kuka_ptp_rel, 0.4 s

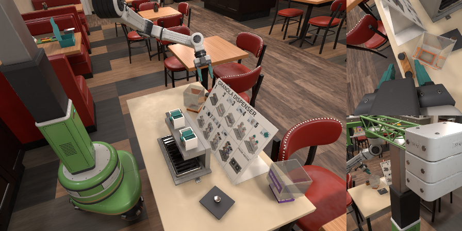R joints -62 60 106 85 -96 -58 88, 774 -57 947, 1 -59 -80, -97 20 -16, 54. Torso joints 593. Base. Camera 310 -1026 1549, 18 75 -63, 95 -31 -9

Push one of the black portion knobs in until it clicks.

PTP_REL {A1 3.21, A2 -6.66, A3 -1.06, A4 -16.52, A5 -5.21, A6 0.59, A7 4.89}
SET_torso({t1 -1.5})
